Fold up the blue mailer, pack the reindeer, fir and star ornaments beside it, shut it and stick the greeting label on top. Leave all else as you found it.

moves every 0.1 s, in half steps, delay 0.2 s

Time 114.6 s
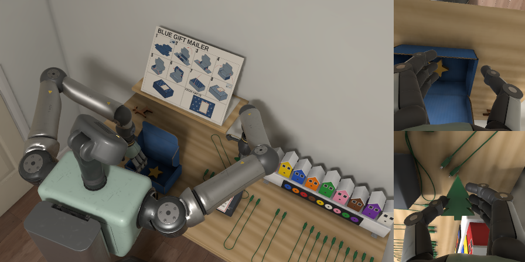C548 R565838505501600501532499595036t500471644i523519645m500524646r477529647e564743435 L438837502500600501414500551079t500549645i523453647m500453647r477453647e372736520

R399494429499462502500 L415502578504500495500
R392498434500458500500 L441502594512500492500
R392500439498456499500e495488506 L472502608520500490500
R394500440497454501500e490484517 L499500616526500488500
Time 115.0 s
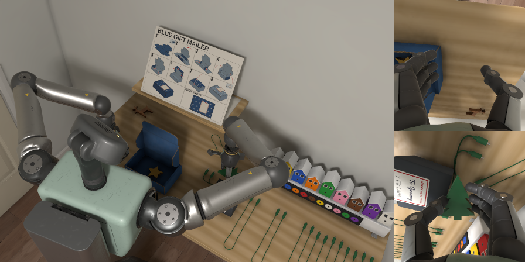C548 R545836489500600501507499600035t500471644i523519645m500524646r477529647e569741423 L418838518502600501414501551079t500549645i523453647m500453647r477453647e347739514

R393500441497456501500e487486527 L516498618527500484500
R393500441499456502500e480488537 L521498616530500483500
R391500445499456502500 L521498616530500483500
R389498464499462502500 L520498613528500482500e498518504
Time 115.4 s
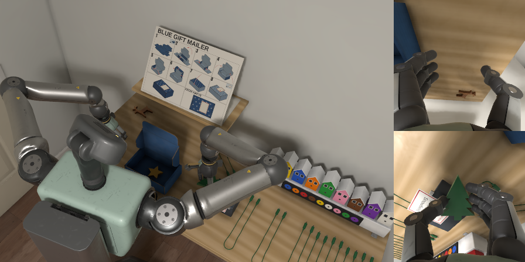C548 R522836477501600501474499596035t500471644i523519645m500524646r477529647e568739426 L415838542511598517414501551079t500549645i523453647m500453647r477453647e340742512

R385500486497468501500 L523498617529500480500e502520505
R389502517498478499500 L521500616531502481500e506524507
R389502539499484502500 L520500618530502483500e513526510
R392498551499488502500 L523496617528500482500e518528513
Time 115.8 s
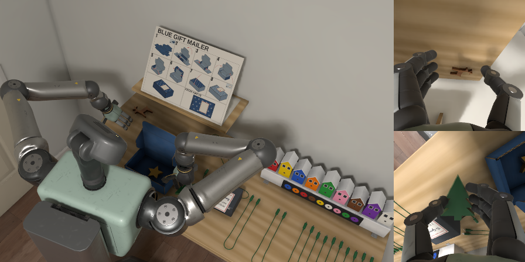C548 R500836469500600501449499586035t500471644i523519645m500524646r477529647e558735441 L419838565521591535414500552079t500549645i523453647m500453647r477453647e339746512

R401500556500492500500 L525496607528500482500e524530515
R415504560502494501500 L522496590525500485500e523530513
R432506565501494503500 L516496565518500489500e523524513
R457510568 L513494533510502492500
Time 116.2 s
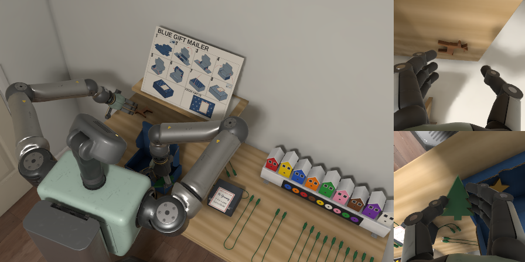C548 R474837480501600500439501579035t500471644i523519645m500524646r477529647e537734462 L423839594533577554415500552079t500549645i523453647m500453647r477453647e342752514

R479514570
R487516571
R491524562
R496544542
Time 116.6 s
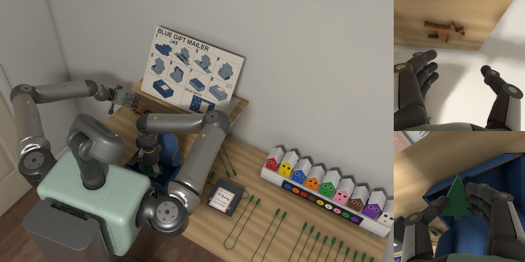C548 R463839496500600499437500578035t500471644i523519645m500524646r477529647e525737470 L424839604537571560415500553079t500549645i523453647m500453647r477453647e344755515

R500560524
R502560510e488534512
R501550503
R501536498
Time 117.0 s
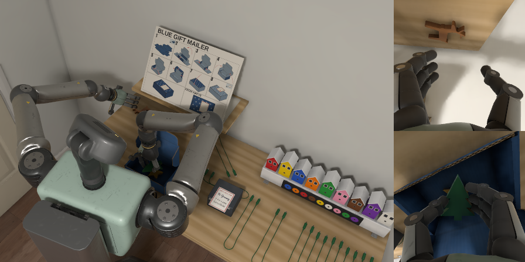C548 R462849506500600499437501577035t500471644i523519645m500524646r477529647e520744474 L425839604537571560415500553079t500549645i523453647m500453647r477453647e344755515

R500526496
hold
R502502496
hold
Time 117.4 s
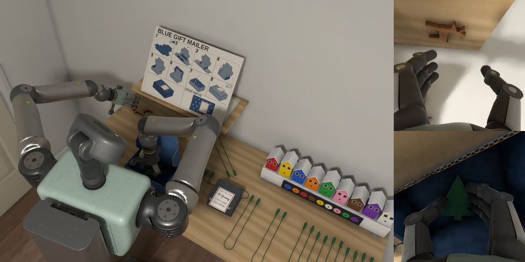C548 R462858507500600500437500577035t500471644i523519645m500524646r477529647e518749475 L425839604537571560415500553079t500549645i523453647m500453647r477453647e344755515

Rt500510498r500486496
hold
hold
L502496496
hold
L502496496
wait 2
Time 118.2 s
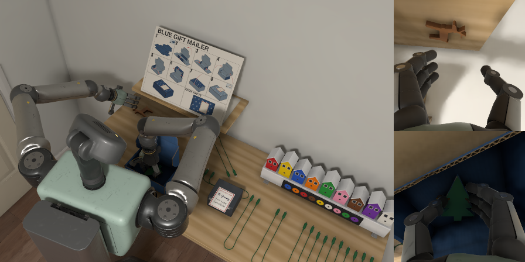C548 R462858507500600500437500577035t500471644i523519645m500524646r477529647e518749475 L425838603537571560415500553079t500549645i523453647m500453647r477453647e344754515

Rt500509498m500496499r500488497
Rt500504500m500498500r500495499
Rt500499500m500501500r500501500
Ri500501500
Rt500499500i500502500m500501500
Rt500499500m500501500r500501500
Rt500497500i500503500m500503500r500502500
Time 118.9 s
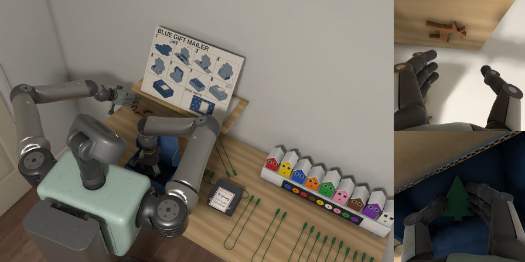C548 R462858507500600500437500577038t500470644i523521645m500525646r477531647e518749475 L425838603537571560415500553079t500549645i523453647m500453647r477453647e344754515

Rt500495500i500504500m500504500r500503500
Ri500503500m500504500r500503500
Rt500495500r500501500
Rt500495501m500501500r500499500
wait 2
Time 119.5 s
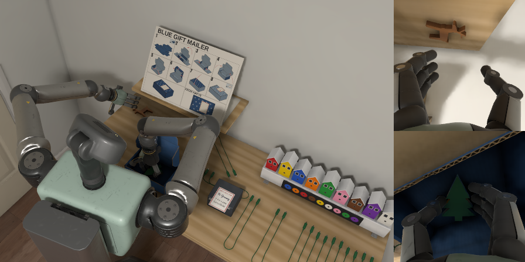C548 R462858507500600500437500577044t500467644i523524645m500529646r477534647e518749475 L425838603537571560415500553079t500549645i523453647m500453647r477453647e344754515

hold
hold
hold
hold
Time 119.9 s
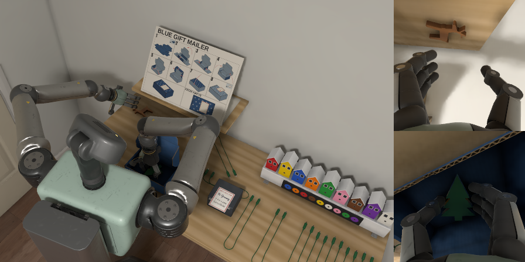C548 R462858507500600500437500577047t500465644i523524645m500529646r477533647e518749475 L425838603537571560415500553079t500549645i523453647m500453647r477453647e344754515

hold
hold
Rt500499500
hold
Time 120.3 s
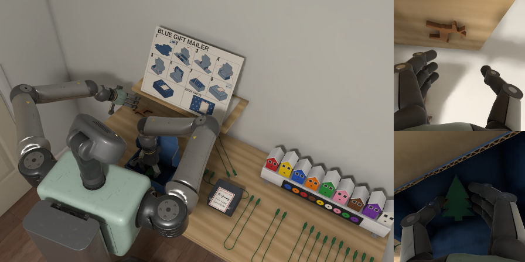C548 R462858507500600500437500577047t500465644i523524645m500529646r477533647e518749475 L425838603537571560415500553079t500549645i523453647m500453647r477453647e344754515

hold
hold
Rt500500501
hold
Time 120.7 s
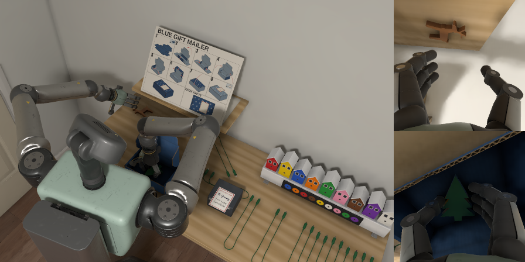C548 R462858507500600500437500577047t500465644i523524645m500529646r477533647e518749475 L425838603537571560415500553079t500549645i523453647m500453647r477453647e344754515

hold
R502486496i500501500r500501500 L511518514
R502468496502500501500t500494501i500509501m500506500r500504500 L519538531
R501448494t500491500i500515501m500510500r500507500 L524550538
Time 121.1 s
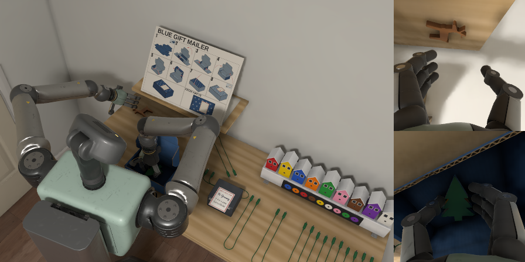C548 R462857506500600500437500577047t500465645i523524645m500529646r477533647e518749475 L425839604538571560415500553079t500549645i523453647m500453647r477453647e344754515

R496434489t500491500i500516501m500512500r500509500 L523548537
R492426483t500494500e501452489 L519544531
R490430478t500498500 L514536522
R492454483r500501500 L506528511
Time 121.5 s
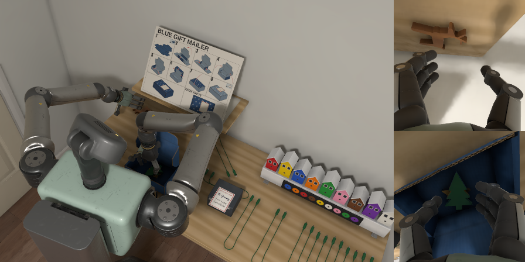C548 R461846505500600500437499577064t500457645i523539646m500539646r477540647e520743474 L430850612538571560415501553079t500549645i523453647m500453647r477453647e354761519

L503522503
R501498498 L501514498
hold
hold
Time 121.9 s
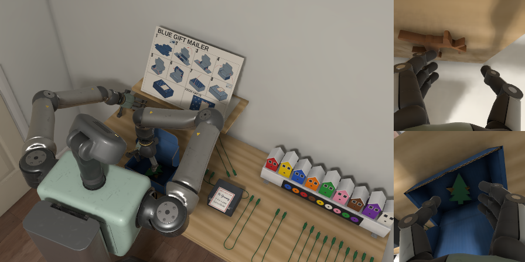C548 R460838503500600501437499578068t500456645i523542646m500542646r477542647e520737472 L431856615538571560415501553079t500549645i523453647m500453647r477453647e360766521

Li500499500
hold
R503500497
R505500498 L499500497501500503500
hold
Li500499500
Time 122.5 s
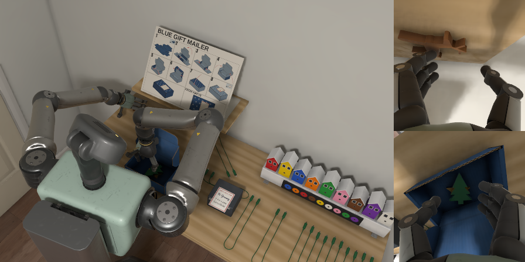C548 R460838503500600500437500578068t500456645i523542646m500542646r477542647e520737472 L431856615538571560415501553079t500549645i523453647m500453647r477453647e360767521

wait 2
R520494461 L485504475
R542490425 L471506453e459490490
R563486412 L462506438e446486484
R574488417 L461504436e443488480
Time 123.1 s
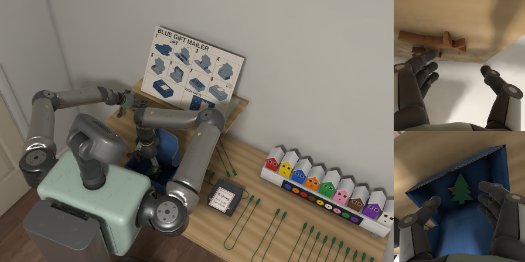C548 R462838500500600500437500578068t500456645i523542646m500542646r477542647e523737471 L430856614538570560415501553079t500549645i523452646m500453647r477453647e358766520

R586490428501502503500 L457504436499500502500e440492477
R594492440502504505500 L456504438i500501501e443496476
R601492450 L457506436e446494475
R603490453501502503500 L458506434
